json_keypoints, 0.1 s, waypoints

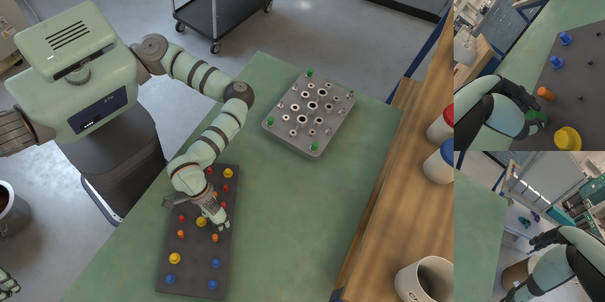R 508 -325 334, 0 0 -100, 98 -21 0, 81, tips 13 -10 103, 18 89 104, 3 90 105. L 625 44 47, -1 0 -100, -98 -18 1, 10, tips 14 -27 104, 20 -48 104, 4 -51 105. Base. Camera 845 -125 908, -37 35 -86, 68 74 1
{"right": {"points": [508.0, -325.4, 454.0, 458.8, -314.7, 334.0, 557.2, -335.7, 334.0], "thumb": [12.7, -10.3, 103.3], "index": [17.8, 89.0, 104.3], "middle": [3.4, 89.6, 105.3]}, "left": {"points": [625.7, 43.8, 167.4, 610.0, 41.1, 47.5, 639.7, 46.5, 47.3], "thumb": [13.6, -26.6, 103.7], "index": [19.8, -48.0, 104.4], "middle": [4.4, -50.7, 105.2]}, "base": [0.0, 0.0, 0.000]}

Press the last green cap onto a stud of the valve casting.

{"right": {"points": [508.6, -325.7, 454.0, 458.7, -314.9, 334.3, 557.1, -335.9, 333.7], "thumb": [12.6, -10.3, 103.3]}, "left": {"points": [625.4, 62.2, 207.8, 614.6, 60.0, 87.9, 634.3, 63.7, 87.7], "thumb": [14.0, -37.4, 100.5], "index": [18.8, -43.4, 102.7], "middle": [4.4, -43.0, 102.0]}, "base": [0.3, 0.2, -0.001]}
